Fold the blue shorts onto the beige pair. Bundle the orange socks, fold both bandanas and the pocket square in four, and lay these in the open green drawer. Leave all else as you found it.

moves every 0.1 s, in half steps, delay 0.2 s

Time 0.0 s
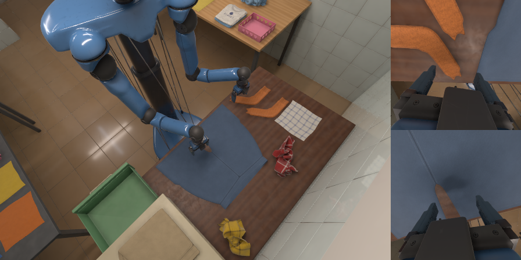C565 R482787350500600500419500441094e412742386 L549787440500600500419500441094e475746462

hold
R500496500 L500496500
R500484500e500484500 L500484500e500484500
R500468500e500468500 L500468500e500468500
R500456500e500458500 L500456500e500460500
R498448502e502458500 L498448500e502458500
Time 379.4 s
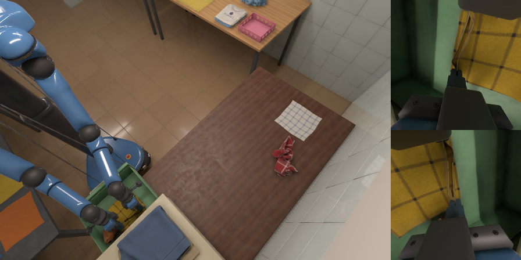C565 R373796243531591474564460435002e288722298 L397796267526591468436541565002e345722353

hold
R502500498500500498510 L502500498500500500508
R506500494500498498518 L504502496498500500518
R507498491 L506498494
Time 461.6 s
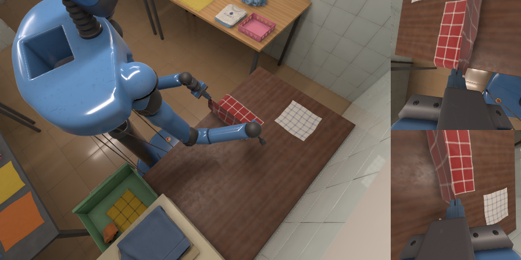C565 R557768374511589545565459564002e474735350 L501771432554584498435541436002e393741444

R528514528 L528510530
R526516528498502498500 L526512530502498502500
R526518526 L526514528502498502500
R526520524 L526518526502498504500
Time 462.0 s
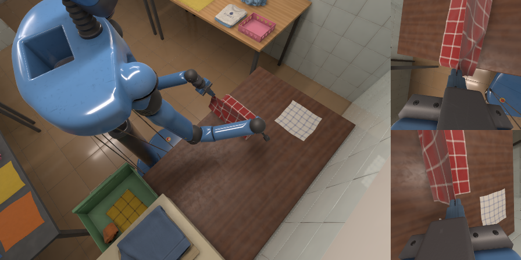C565 R563771381512589545565459564002e478733352 L507773439553585501435541436002e399740443

R526522524498500498500 L526522526
R524524524 L524524526502498502500
R524526522 L524524524504498502500
R524526522500502498500 L522526525
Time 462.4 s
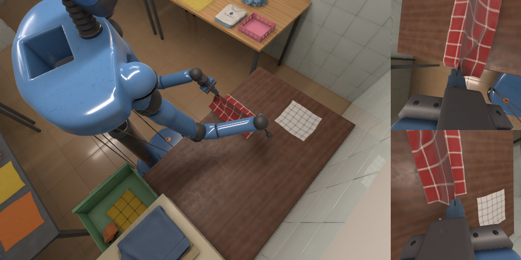C565 R569776386513589544565459564002e483731354 L513778445551586502435540436002e405740444

R522526523498502498500 L522526525502498502500
R521528521498502498500 L520526523502498504500
R519530519498502496500 L521526521504498504500
R519530519498502496500 L519530521504498504500
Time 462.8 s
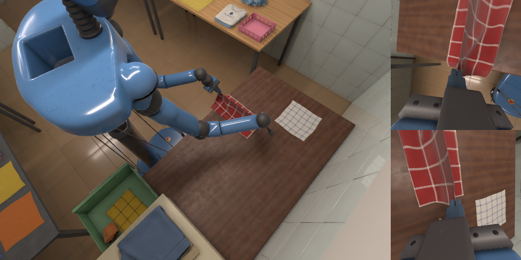C565 R574782391514589543565459564002e487728356 L518784450550587505435541436002e410738445

R519532519496502496500 L519530521504498504500
R519532519 L517530519504496504500
R517532517498502498500 L517530517504496504500
R515534515498502496500 L515534517504498504500
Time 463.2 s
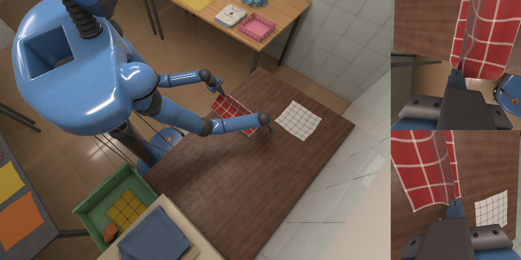C565 R579790396516590541565459564002e491725359 L523790455547588509435541436002e416737445

R513534513496502496500 L513532515504498504500
R511528511 L511526511502498504500
R507520508 L507518510
R502510504 L502510506502500502500
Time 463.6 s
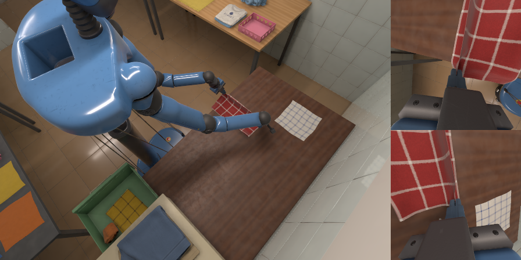C565 R582797399519590539565459564002e496722361 L526797458544589512435541436002e421735446

R500502500
hold
hold
hold
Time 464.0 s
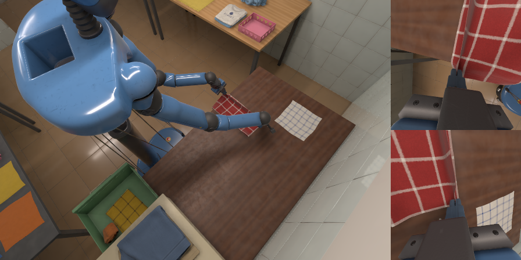C565 R583799400519590539565459564002e497721362 L527799459543589513435541436002e423734446

hold
R500500500
R498508498 L498504498498500500500
R496514496498500498500 L496510496
R496516496 L496514496
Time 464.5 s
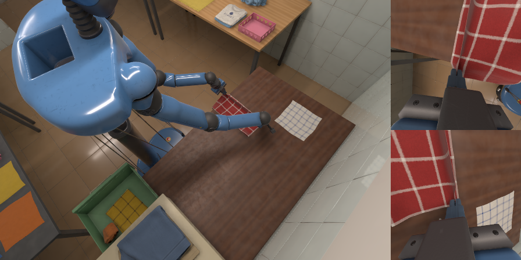C565 R582800399519590539565459564002e497721361 L527800459543589513435540436002e423734446

R494514498 L496512496
R496510498 L498508498
R498508498500500500510 L498506498500500500510
R502504502 L504500502
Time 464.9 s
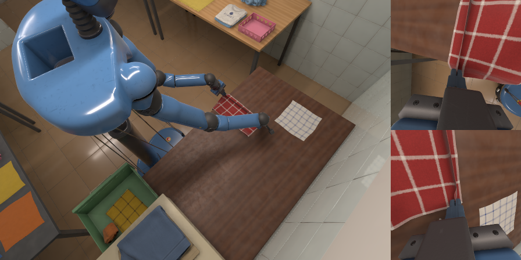C565 R582802399520590538565459564002e497721361 L526802458543589513435540436002e422734446

R506500506500500502522 L507496508500500500522
R509498507 L511494509
R509496509500500500525 L509494509500500500521
R507496508 L507494508
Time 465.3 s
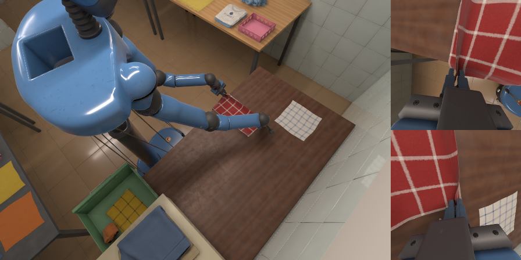C565 R583802400519590538565459564021e499719362 L527802459543589513435541436024e423734446

R504494506 L504494506
R502494504
R500494500 L502496500
R500490500 L502490500
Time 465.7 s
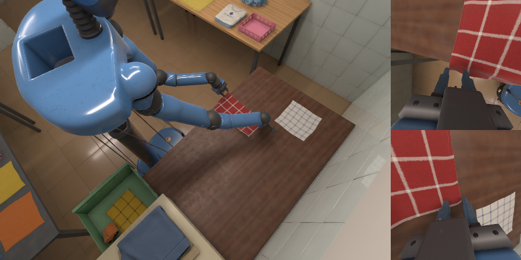C565 R584802401519590538565459564032e500718363 L528801461543589513435541436032e424734447

R500482500 L500480500
R500468500 L498468500
R498456498 L498456500
R496444496 L496444496
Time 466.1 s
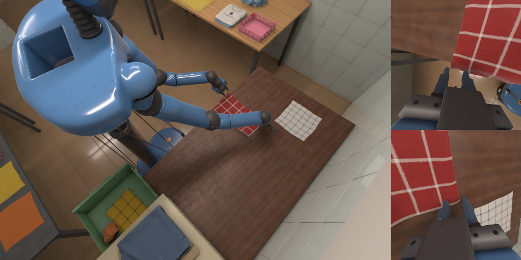C565 R584797401519590538565459564032e498720362 L528797461543589513435541436032e424734447

R494434494 L491436493
R489432491 L489434491
R489436489 L489436491
R489448491 L491446491
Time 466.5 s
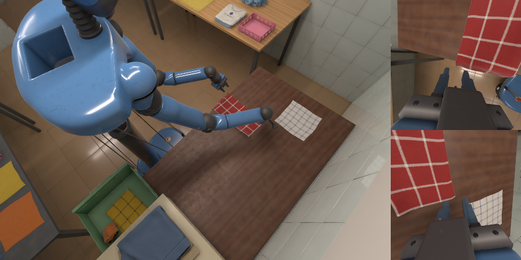C565 R583784400520590538565459564032e493724361 L527784459543589513435541436032e422735446

R494462494 L493462492
R496480496 L498480496
L500494500
hold
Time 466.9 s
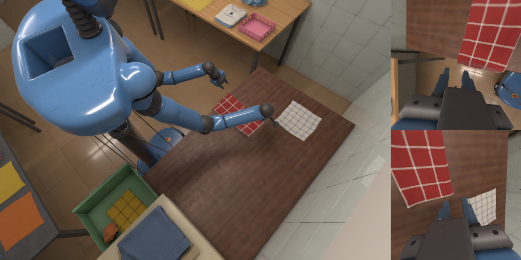C565 R581775398520590538565459564032e491725360 L525775458543589513435541436032e421735446

hold
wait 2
B500502498
B500506493
B501512486
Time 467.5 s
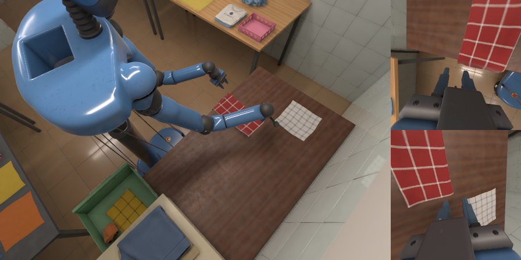C565 R581775398519590538565459564032e491725360 L525775458543589513435541436032e421735446

B502519479
B502527472
B502533465
B503538458
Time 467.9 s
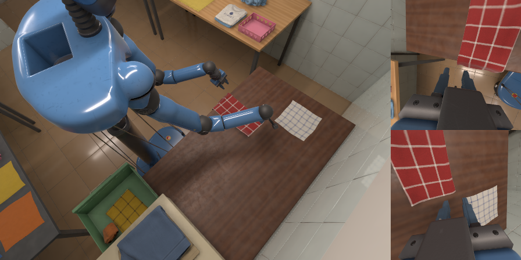C565 R579776394521590538568459560032e486725361 L526775457544589511432541439032e421735452

B504543452
B504548446
B505552441
B506557436
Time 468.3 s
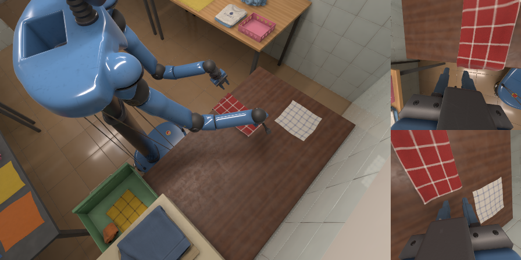C565 R571775387526590534576459551032e474725366 L527775455545589505424541449032e423735465

B507561433
B507564430
B508566426
B508568424
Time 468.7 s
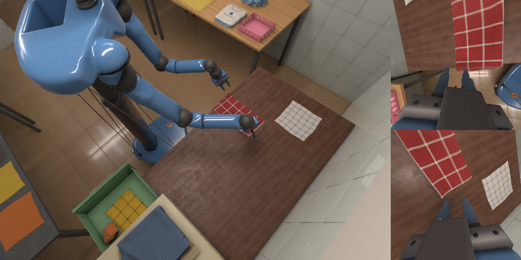C565 R558775376532590529584459535032e459725376 L529775452545589496416541465032e429735483

B508570422
B508570422
B509570421
B508569422
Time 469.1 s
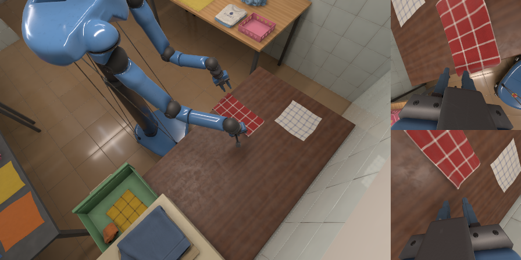C565 R541775368538590520590459514032e444725391 L530775449543589485410541486032e440735502

B508568424
B508567425
B507565428
B506561432
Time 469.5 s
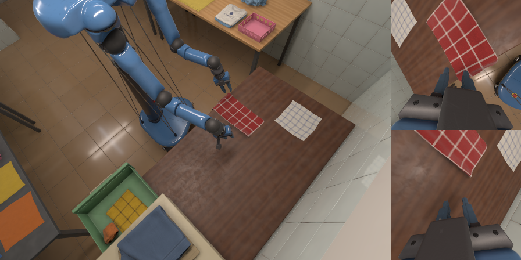C565 R522775363542590510591459493032e433725408 L530775444538589476409541507032e455735517

B506558435
B506554439
B505549445
B504543451
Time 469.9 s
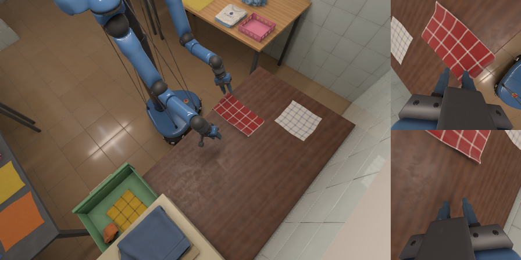C565 R505775363543590502587459474032e427725425 L530775441532589468412541526032e471735527

B503538457
B502533463
B502528470
B501521476
